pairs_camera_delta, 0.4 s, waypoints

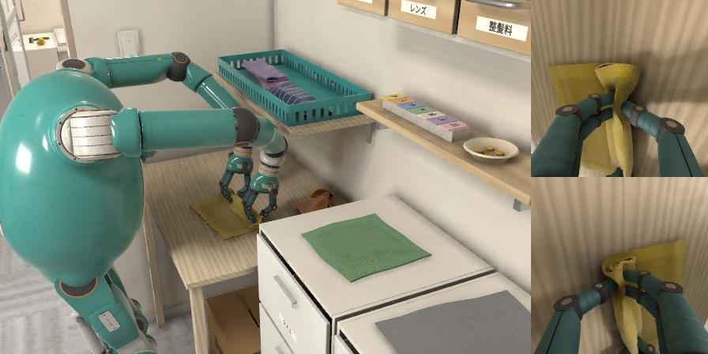R -27 121 1689, -23 91 35, -90 -6 -44, 5, tips 0 -11 142, 12 12 145, -12 11 145. L -105 66 1811, -21 93 29, 89 6 45, 6, tips 0 10 142, 12 -13 145, -12 -13 145. Base. Camera 868, -3 -90 -43

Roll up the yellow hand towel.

R: position x=-3 y=-1 z=-3 rotation rx=+3.9 ry=+3.7 rz=-8.2 grip=-5 thumb thumb_x=+0 thumb_y=+9 thumb_z=-3 index index_x=+0 index_y=-8 index_z=-3 middle middle_x=+0 middle_y=-8 middle_z=-2 | L: position x=-3 y=-1 z=-1 rotation rx=+4.4 ry=+3.9 rz=-8.2 grip=-6 thumb thumb_x=+0 thumb_y=-9 thumb_z=-3 index index_x=+0 index_y=+10 index_z=-3 middle middle_x=+0 middle_y=+10 middle_z=-3 | base forward=+0 left=+0 turn_left=+0.0
